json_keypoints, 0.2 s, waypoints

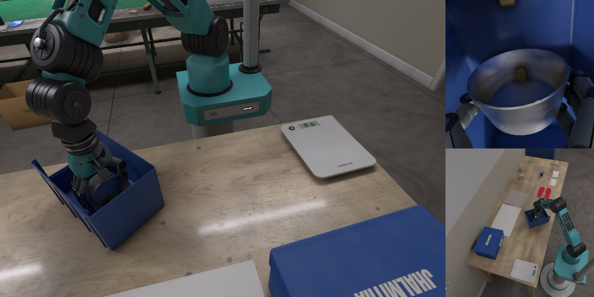R 426 -314 909, 1 0 -100, 55 -84 0, 76, tips 0 -45 121, 19 46 123, 0 46 123, -19 29 123. Camera 869 -121 1360, -74 13 -66, 22 97 -5
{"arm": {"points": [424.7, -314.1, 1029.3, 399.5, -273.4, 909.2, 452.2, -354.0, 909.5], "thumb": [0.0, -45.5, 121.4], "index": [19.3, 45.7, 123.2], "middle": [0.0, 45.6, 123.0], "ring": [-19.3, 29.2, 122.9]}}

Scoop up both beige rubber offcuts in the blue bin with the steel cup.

{"arm": {"points": [424.8, -314.0, 1026.4, 403.2, -279.0, 906.3, 448.5, -348.3, 906.5], "thumb": [0.0, -42.0, 121.4], "index": [19.3, 43.3, 123.2], "middle": [0.0, 42.6, 123.0], "ring": [-19.3, 29.7, 123.4]}}
